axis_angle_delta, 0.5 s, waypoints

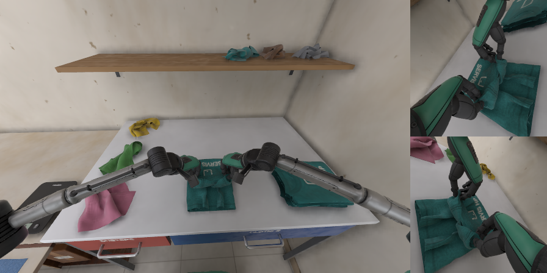R 439 -116 889, 1 0 -100, 79 62 0, 0, tips 16 42 122, 19 58 125, 4 56 125, -13 52 122, -28 53 110. L 436 27 888, 0 0 -100, -79 62 0, 0, tips 17 -44 122, 20 -59 126, 4 -58 125, -13 -52 122, -28 -54 109. Base. Head -3 36. Camera 118 -5 1367, 77 -4 -64, -5 -100 0

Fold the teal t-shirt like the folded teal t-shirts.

right position: -0.8 -0.1 -1.7; rotation: -0.17 -0.54 -0.82 0.6; thumb: 0.3 2.3 -1.1; index: 0.1 -1.7 -0.7; middle: 0.1 -0.7 -0.4; ring: 0.0 0.0 0.0; little: 0.0 0.0 0.0
left position: -0.8 0.1 -1.7; rotation: 0.52 0.85 0.01 0.1; thumb: 0.2 -2.3 -1.1; index: 0.0 1.6 -0.7; middle: 0.0 0.8 -0.4; ring: 0.0 0.0 0.0; little: 0.0 -0.1 0.0
base: 0.0 0.0 0.0
